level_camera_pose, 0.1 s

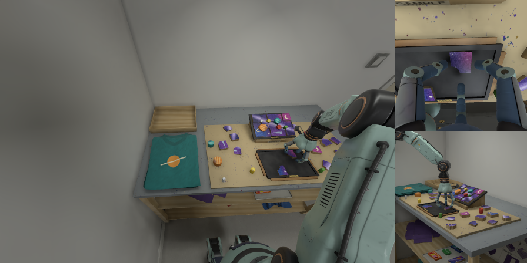R 541 629 406, 2 100 0, 88 -1 -48, 59, tips 0 -38 147, 32 19 147, -32 19 146. Base. Camera 678, 0 74 68, 100 0 0
R635657351502600500588499452059t500500500i500500500m500500500 B500500500

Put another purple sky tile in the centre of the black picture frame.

R641654349501600500584499445061t500499500i501500500m499500500
